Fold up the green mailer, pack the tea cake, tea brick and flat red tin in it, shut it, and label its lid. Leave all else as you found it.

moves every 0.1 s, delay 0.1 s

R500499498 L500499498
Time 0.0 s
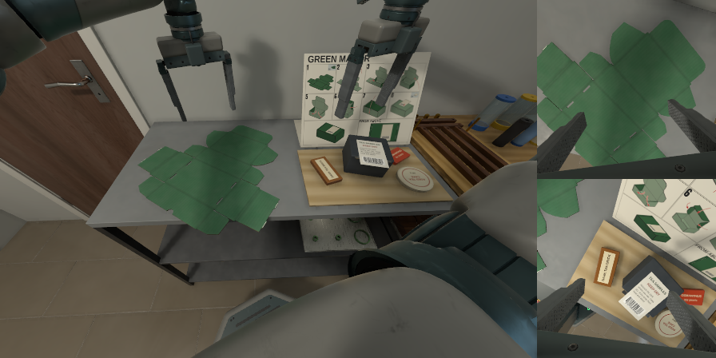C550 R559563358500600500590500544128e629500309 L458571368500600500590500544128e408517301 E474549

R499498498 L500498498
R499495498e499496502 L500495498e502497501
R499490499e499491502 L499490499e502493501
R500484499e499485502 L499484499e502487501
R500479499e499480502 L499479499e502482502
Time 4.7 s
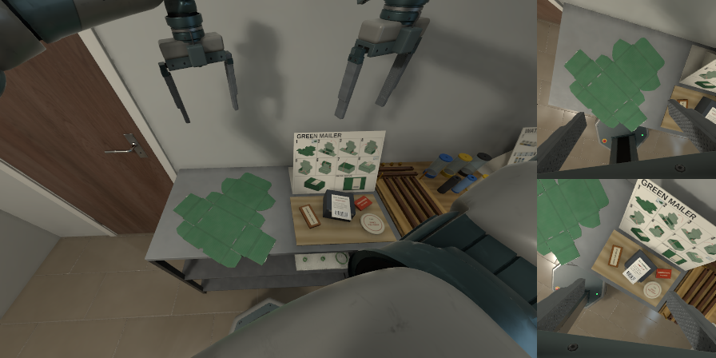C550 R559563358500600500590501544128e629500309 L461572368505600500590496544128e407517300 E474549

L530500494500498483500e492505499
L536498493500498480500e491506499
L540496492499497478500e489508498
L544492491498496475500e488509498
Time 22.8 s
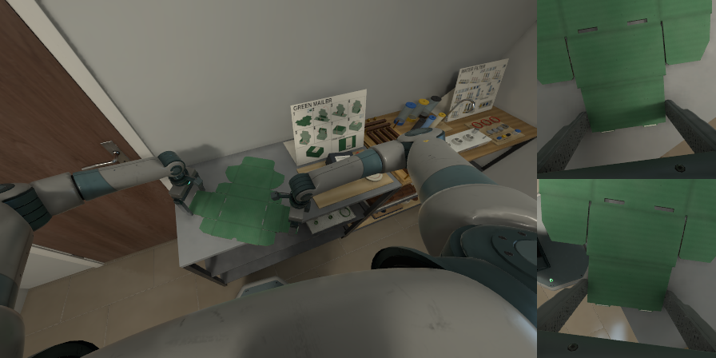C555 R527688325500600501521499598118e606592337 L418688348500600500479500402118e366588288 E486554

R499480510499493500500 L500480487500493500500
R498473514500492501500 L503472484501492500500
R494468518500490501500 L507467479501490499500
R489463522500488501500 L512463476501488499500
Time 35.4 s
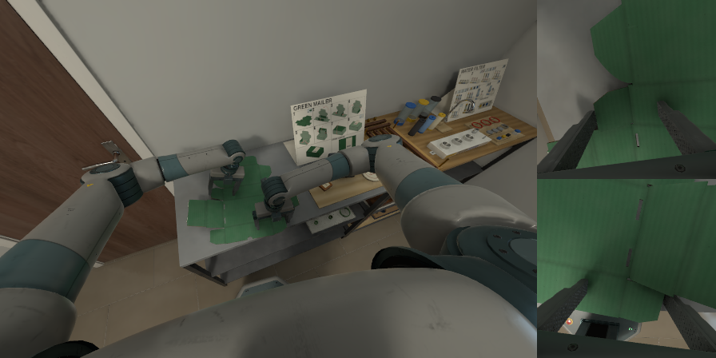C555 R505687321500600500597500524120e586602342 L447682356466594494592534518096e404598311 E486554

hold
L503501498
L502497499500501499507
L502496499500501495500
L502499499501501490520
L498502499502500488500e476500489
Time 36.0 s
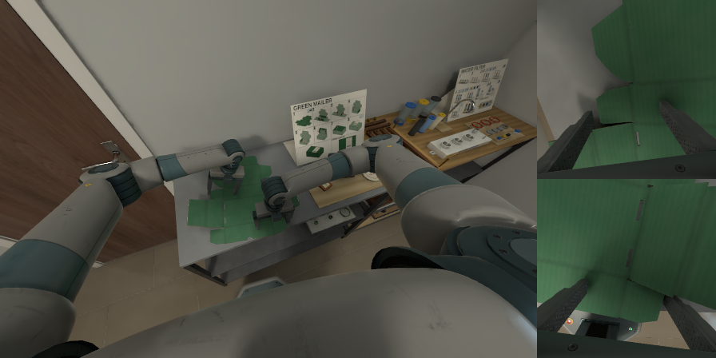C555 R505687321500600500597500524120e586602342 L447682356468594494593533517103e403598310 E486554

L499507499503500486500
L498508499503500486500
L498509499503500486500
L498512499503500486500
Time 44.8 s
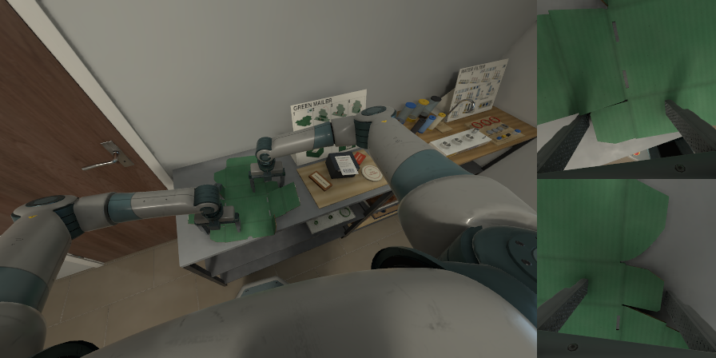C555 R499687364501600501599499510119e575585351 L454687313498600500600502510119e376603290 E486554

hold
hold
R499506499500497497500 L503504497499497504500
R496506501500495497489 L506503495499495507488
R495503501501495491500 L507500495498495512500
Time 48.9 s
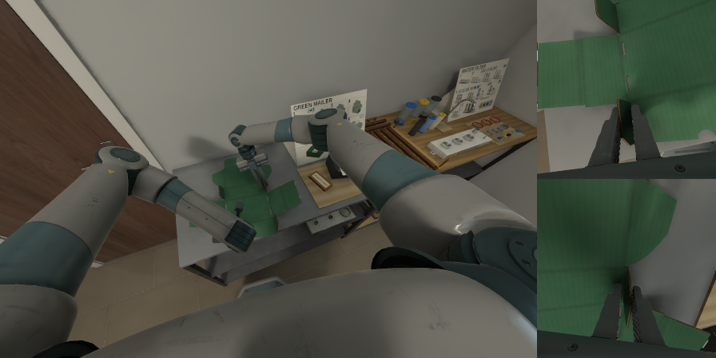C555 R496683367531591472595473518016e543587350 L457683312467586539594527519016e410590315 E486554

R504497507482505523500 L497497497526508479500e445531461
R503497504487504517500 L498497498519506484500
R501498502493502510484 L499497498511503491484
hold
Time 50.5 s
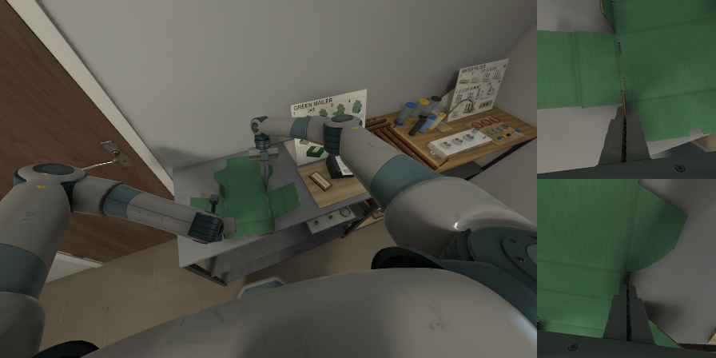C555 R497682369506588453599501515002e554591350 L455681315494595529599501515002e381588301 E486554

R503498500506500499500 L501494507465498494500
R503495499513500500500 L501495507467498494500
R503491498520500502500 L501495507468498494500
R503488496527499503500 L501497507468499495500
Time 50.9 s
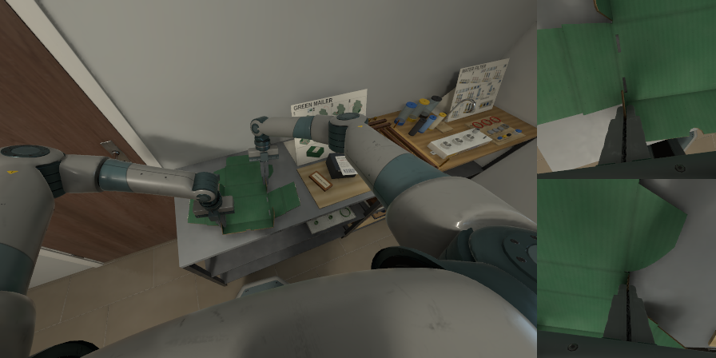C555 R497681369506592461599500515002e558590350 L455680317501600493599501515002e380577304 E486554

R503487493531499504500 L501497507467499495500e524508514
R503487491533499505500 L500499507466499495500e531517515
R503487489533500505500 L500499508466499495500
R503488488533499506500 L500501507466500495500
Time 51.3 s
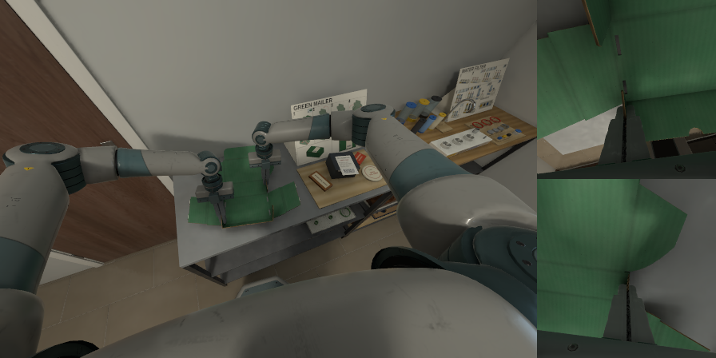C555 R497678367502600493599499515002e573584351 L454679320506591458599500515002e385578307 E486554

R503489487533499505500e520497497 L500501507467500495500
R503491485533499505500 L500501505471500496500
R503492484534499505500 L501501503477500497500
R502494484533499505500 L501499499491500499500
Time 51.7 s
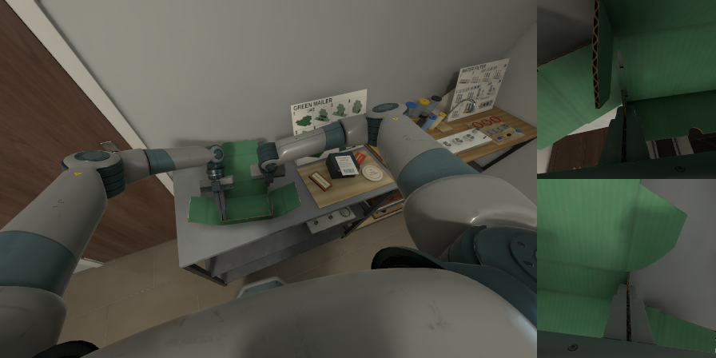C555 R499675363496596529599500515002e581583350 L454680323511570430599500515002e399589311 E486554

R501495484532499505500 L501498496506500501500
R501496484532499505500e490535489 L501496493519500503500e465473495
R500498484532499505500e485539487 L500496491527500504500
R500499483533499505500e480543485 L501496490531499505500
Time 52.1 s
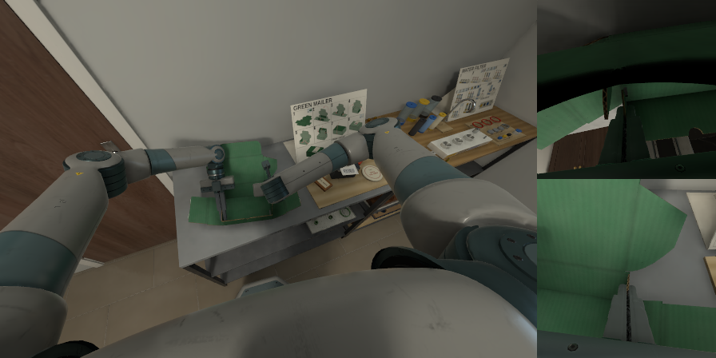C555 R499674358490577563599500515002e580595346 L454680322509578438599500515002e396586311 E486554

R501501484534500505500 L501496489532499505500
R501502484531500504500e483550476 L502496490529499504500
R501501488523500503500e491541478 L502497492520499502500
R501500492514500502500e498528483 L502497495511500501538
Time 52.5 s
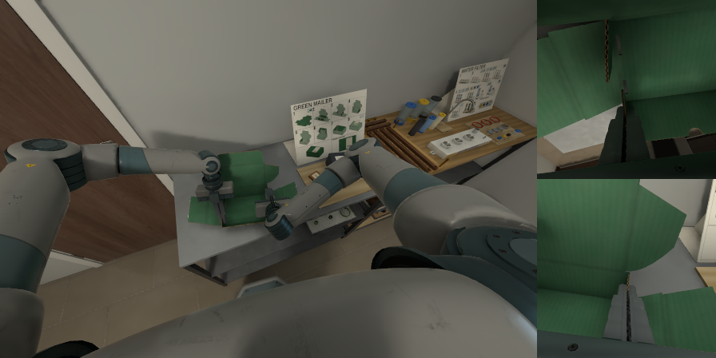C555 R500675354487553583599500516002e576606341 L454679320505593464599500515002e386577309 E486554

R501500495507500501500
L502498499501500500500
hold
L501489499
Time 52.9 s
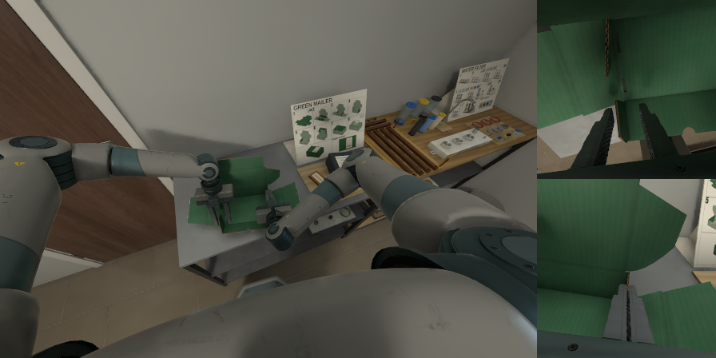C555 R500675353486546588599500516002e575613337 L455679319505595470599500515040e384574308 E486554

L500464499
L500446500501504499500
L499446502504514497500
R500499499 L498461503508525495510e491471498
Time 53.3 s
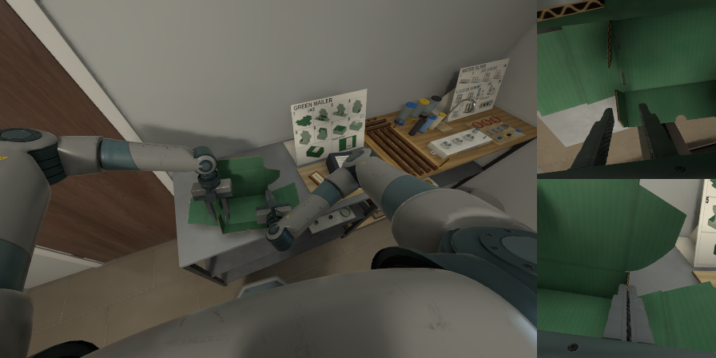C555 R500675353486546588599500516002e576613337 L455668319505595470599499514040e382569307 E486554

L497478505511536492500e493482497
L496490506513543491515e491487495
L496497507515547490500
R500499499501500500500 L497499507516548490515
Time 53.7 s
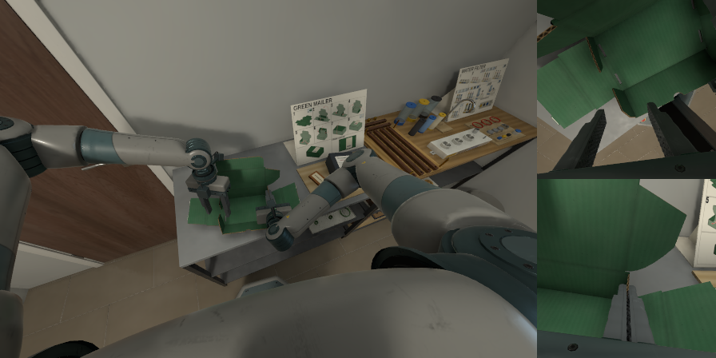C555 R500675353486546588599500516002e575613337 L454661322504598482594491468065e378562306 E486554

L498499507516548489500
R500499499 L498499507516548489514
L499499507515548489500e482497485
L499499506515549490530
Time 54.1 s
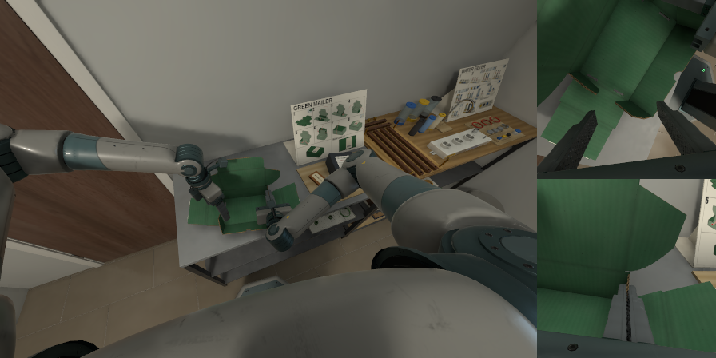C555 R500675353486546588599500516002e575614337 L453661324510599496564491423094e372561301 E486554

L499498507516549490500
L500498505514543491500
L500498503510529493500
hold
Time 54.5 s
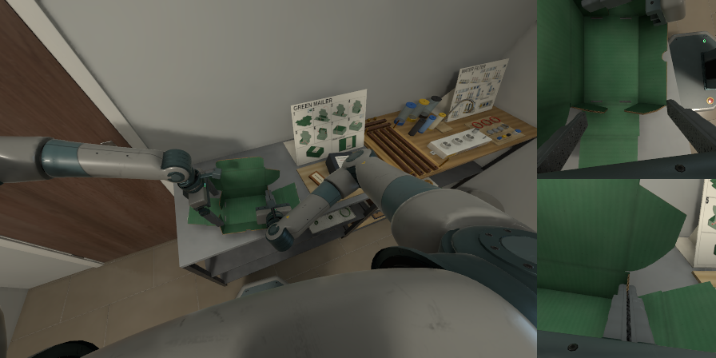C555 R500675353486546588599500516002e576613337 L453661326519598503524499403124e368560297 E486554

hold
hold
hold
L499516500
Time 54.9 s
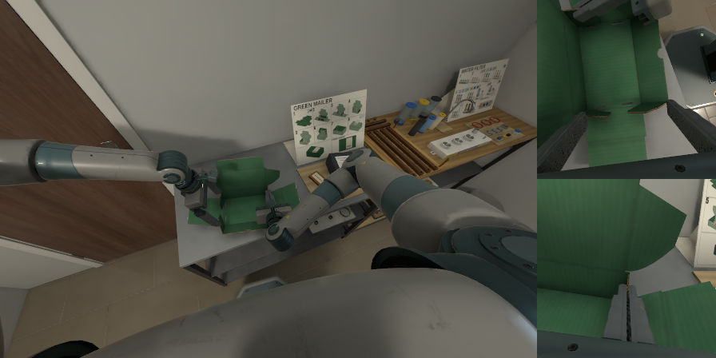C555 R500675353486546588599500516002e576613337 L453661326522597505516501401124e366560295 E486554

L497530500
L497534500e505521502
L498526500500499500500
L500517500
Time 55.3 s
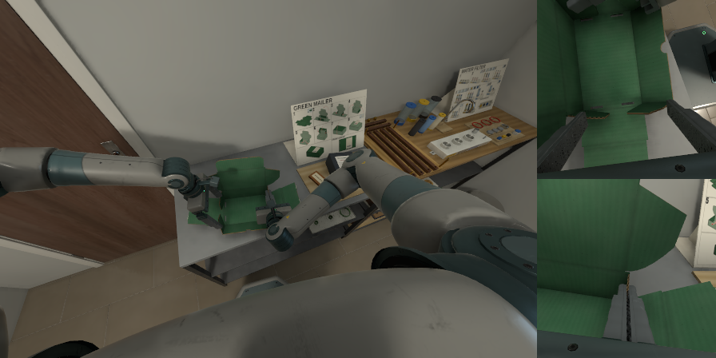C555 R500675353486546588599500516002e576614337 L452669327522597504516501401124e366565295 E486554

L501513499
L500508501498500500500
L500506504496499500490
L499505506495499499500
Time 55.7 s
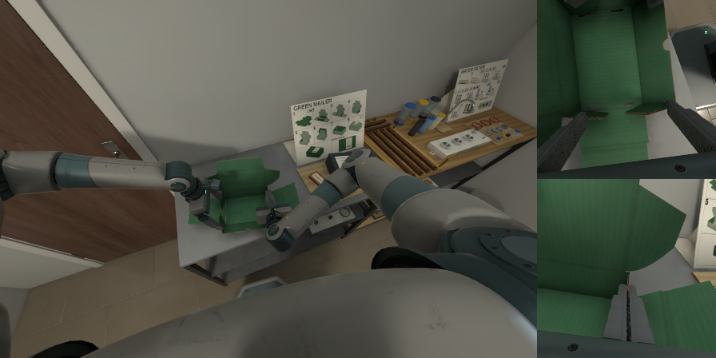C555 R500675353486545588599500516002e575614337 L452671328522597504516501401123e367567296 E486554

L499505509495498499490
L499504510496498500500
L498505509497498500490
L498505509498498501500
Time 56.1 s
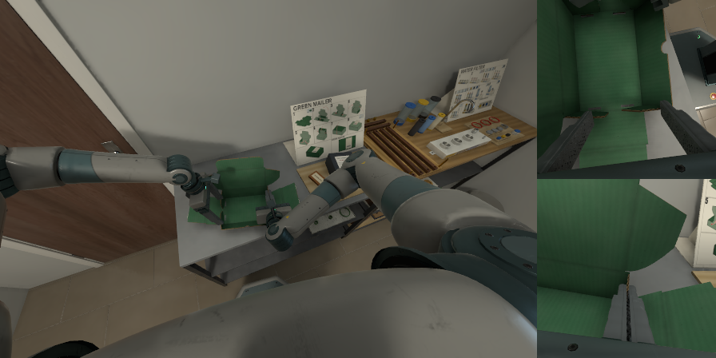C555 R500675354486545588599500516002e575614337 L452671330524597499517495402095e368567297 E486554

L498507507499497501490
L498507509501497501500
L498508507503497501480
L498508509505497502500
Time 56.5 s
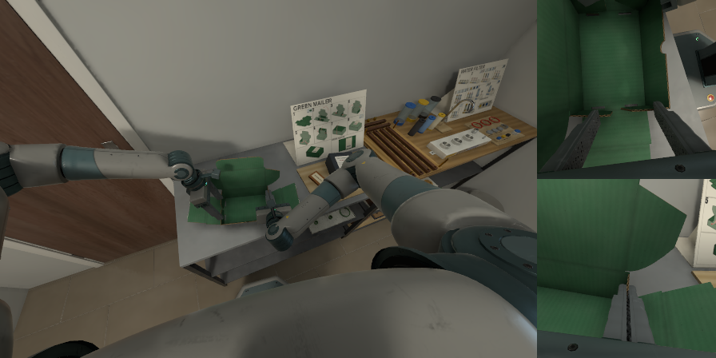C555 R500675353486545588599500516002e575614337 L451671333524597499520494402064e369567298 E486554

L499508505506497502500
hold
hold
hold
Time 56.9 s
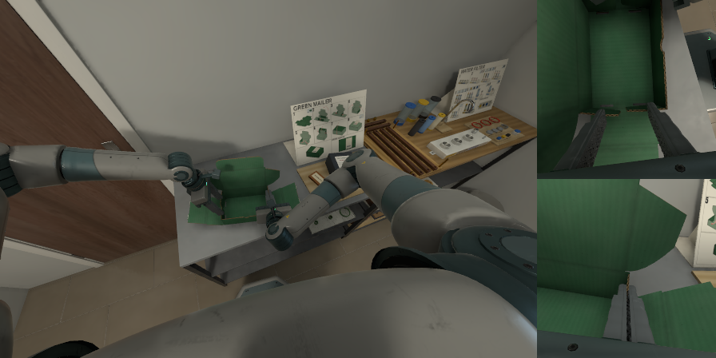C555 R500675353486546588599500515002e575614337 L451671335523597503522498402063e369567298 E486554

hold
hold
R499499499501500500522
hold
R500499500
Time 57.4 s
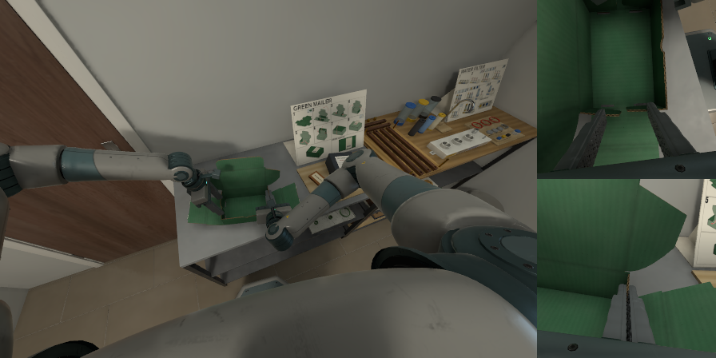C555 R500675353486546588599500515016e575614337 L451671335523597503522498402064e369567298 E486554

hold
R503493494496500500500
R505480482489502499500
R512471475480503497500e515481510
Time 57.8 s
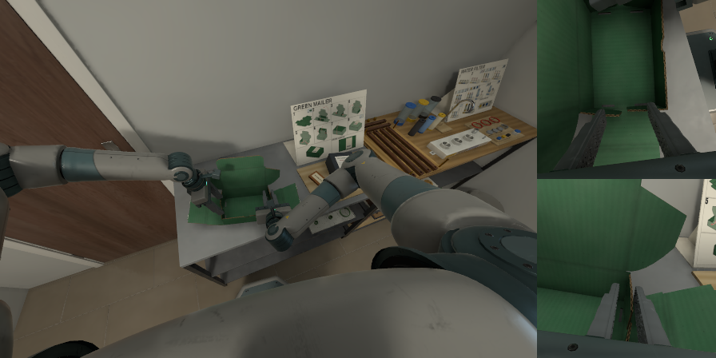C555 R500675353486546588599500515024e575614337 L451671335523597504522499402064e369567298 E486554

R521468475473503496500e527470513
R534471482467502495500e546455514
R544475488462501495500e564443510
R553478494459500495496e576431504
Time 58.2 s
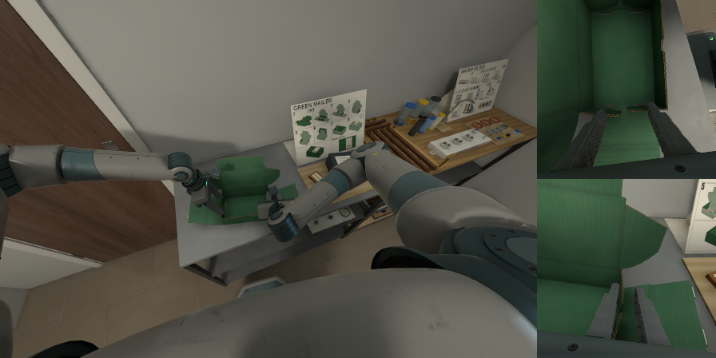C555 R506666346491567573599500513024e583606340 L452671335523597504522499402064e369567298 E486554

R558481496457500495500 Le504503503
R560486499457501495492
R561495503457501496500
R553505506462501498500
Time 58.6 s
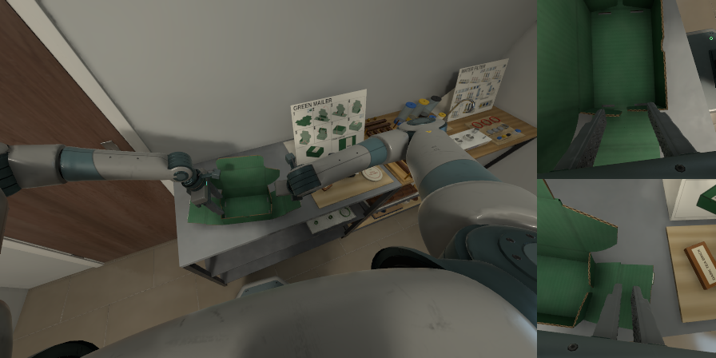C555 R523661345497593537599498513016e606584340 L451671335523597504522499402064e369566298 E486554

R539516506472501499500
R522526504483501500500
R509533502
R499530500
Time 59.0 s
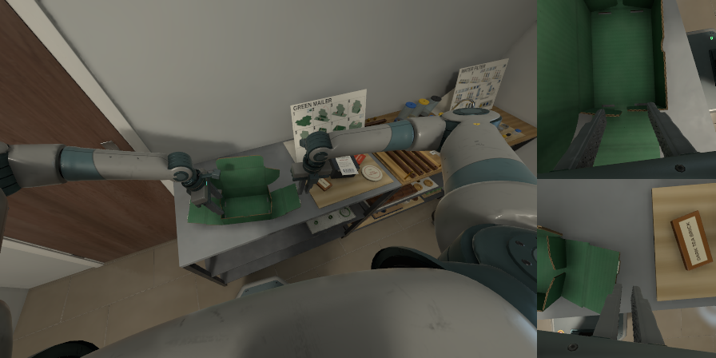C555 R537665347500600503599500513016e619576335 L451671335522597504522499402064e368566298 E486554

R490518498
R481498497
R474476496e479492516
R463465495500500500532
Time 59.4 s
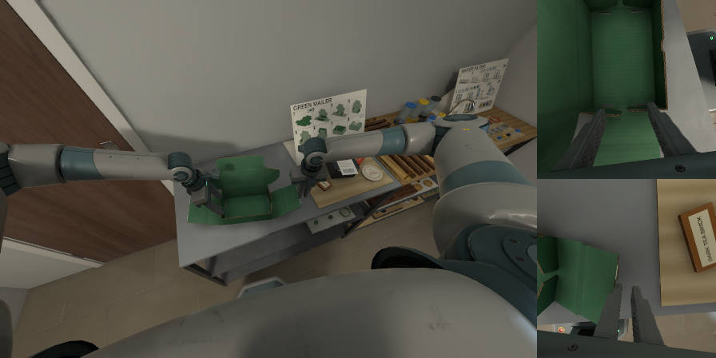C555 R536672347500600500599500512015e617580335 L451671335522597504522499402064e368566298 E486554

R453465494
R444475493500500501540
R444488493500500500523
R448496493
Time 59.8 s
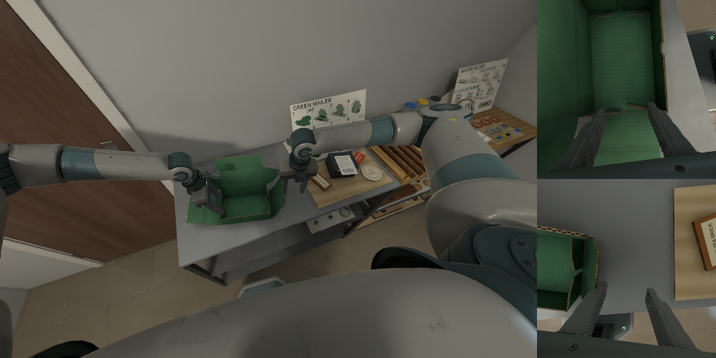C555 R523662345500600500599500513064e606577342 L451671335522597504522499402064e368566298 E486554

R454503493
R459506494e458509513
R464508495e462508510
R469512495
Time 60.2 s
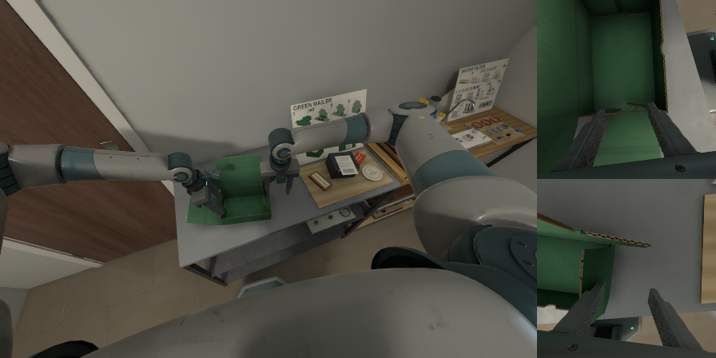C555 R508661343500600500599500512069e592580348 L451671335523597505522500402064e369566298 E486554

R476519496
R485527497
R495532499
R502534500
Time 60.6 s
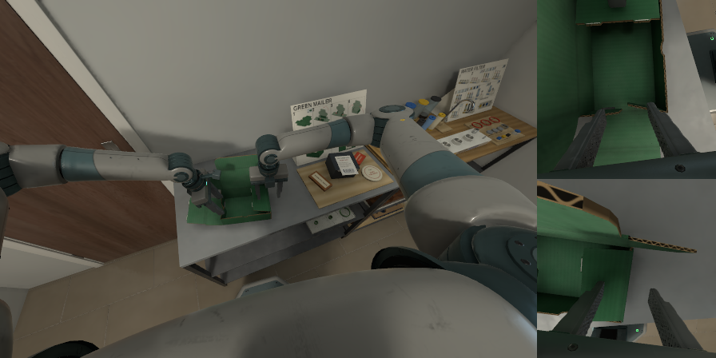C555 R500667342500600500599500512069e583584349 L452671335523597505522500402064e369566298 E486554

R507535500
R510533500
R509529500
R506523500500500499489e500509497
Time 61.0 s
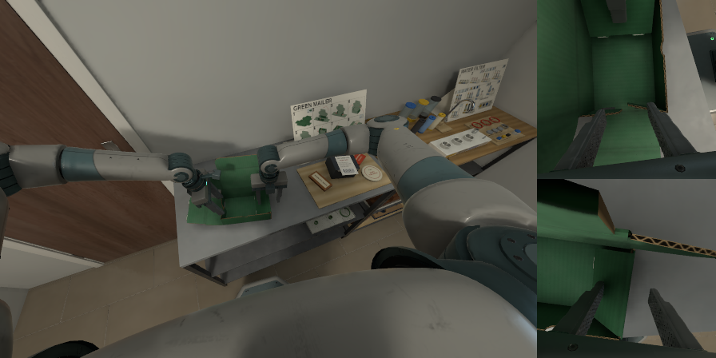C555 R501677342499600500599501513069e584590347 L452671335523597505522500402064e369566298 E486554

R501516500
R498510500500500499477
hold
hold
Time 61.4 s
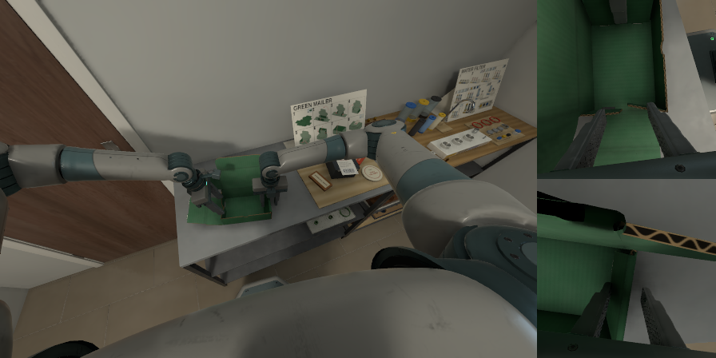C555 R501683342499600500599501513037e583593346 L452671335523597505522500402064e369566298 E486554

hold
R503502500500501499488
hold
hold
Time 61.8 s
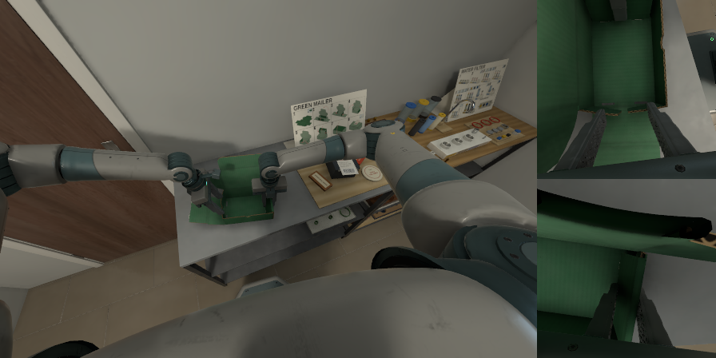C555 R501683342499600499599501513026e583593346 L452671335523597505522499403064e369566298 E486554

hold
R504501500501500499490
R504501500501500499490
hold
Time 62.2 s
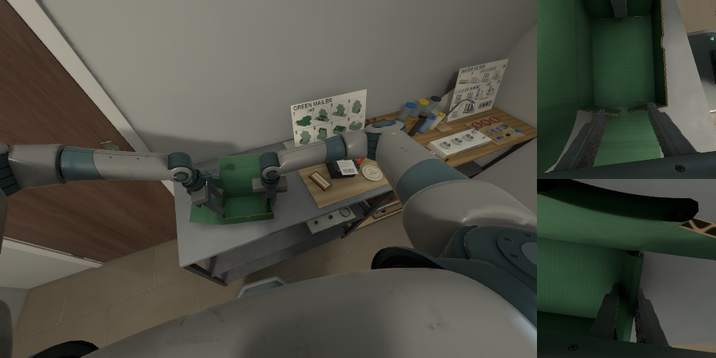C555 R501683342499600500599501513019e584593346 L451671335523597505522499403064e369566298 E486554

R501502500500500498495
hold
R501502500500500499495
R501502500500500499490
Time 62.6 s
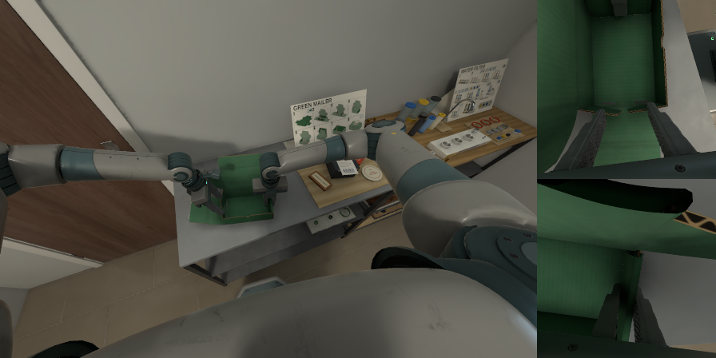C555 R501683342499600500599501513017e584593346 L451671335523597505522500403064e369566298 E486554

hold
R498501499500501500495 L500507498500500501500
hold
hold
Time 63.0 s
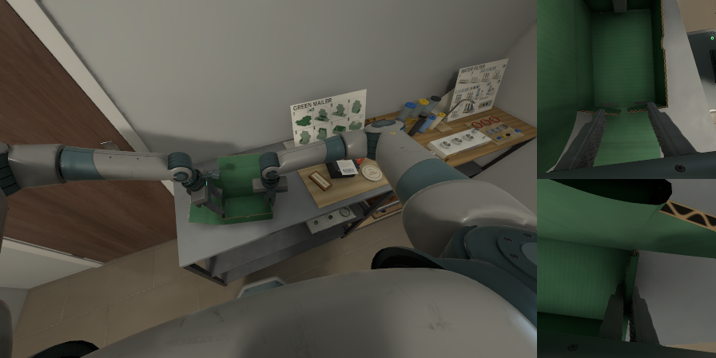C555 R502683343500600500599500513008e583593346 L451671335522597505522500403064e369566298 E486554

hold
R498506499
R498510499
R498515499
R498518499 L498504498
R498515499 L492485500499502502500
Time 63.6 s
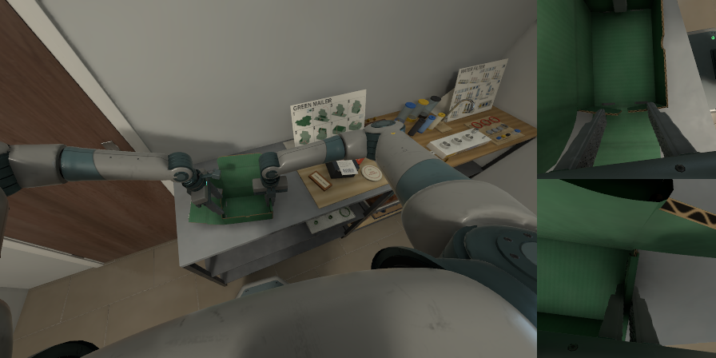C555 R502684343500600500599500513008e583593347 L451671336522597505522500403064e369566299 E486554

R498512499 L484466501
R498510499 L475460503498490503500e485468489
L469466501496474504491
L464481498494459505500
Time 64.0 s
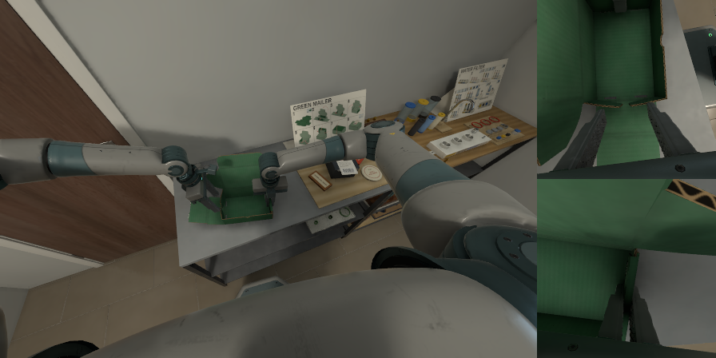C555 R502684343500600500599500513009e583593347 L447664336520598504523499403064e366561297 E486554

L462490497493450505489
L461495496493446505500e487497485
L461497496493445505490e488498486
L461497495493444505500e489496487
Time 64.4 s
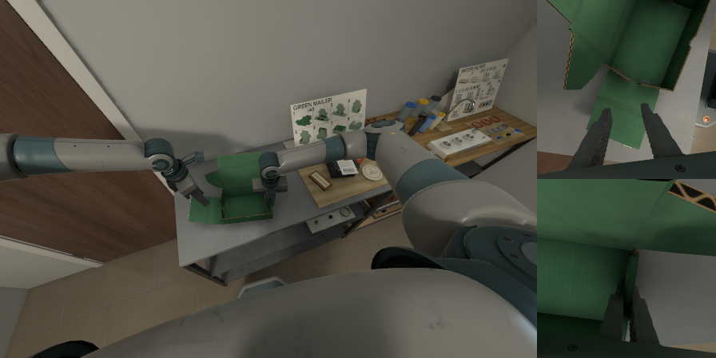C555 R502683343500600500599499512009e583593347 L436658335513599506566496425046e361557291 E486554

L461498494494444506480
L461497494494443506500
L463497494494446505500
L473498496495461504500
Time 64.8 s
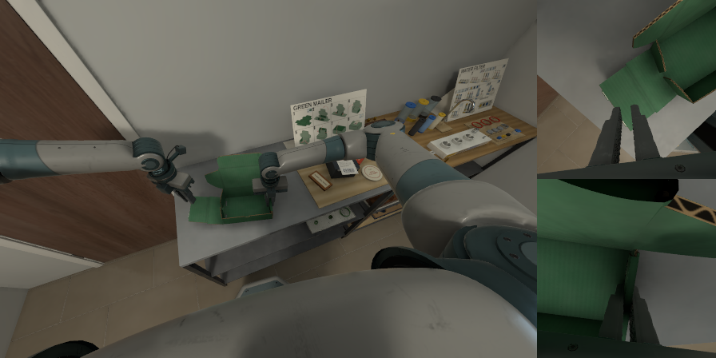C555 R502683343501600500599499512009e583593347 L423658333504600504597497478016e357556287 E486554

L485499497497478502500
hold
hold
hold
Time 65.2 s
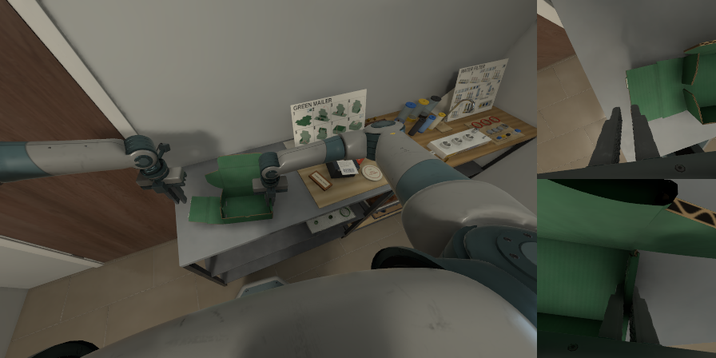C555 R502683343501600500599499512009e583593347 L417657332500600500599500512016e355556284 E486554

hold
L490522501e500511499
L482543501e500521498
L481554501e502527500
L487551501
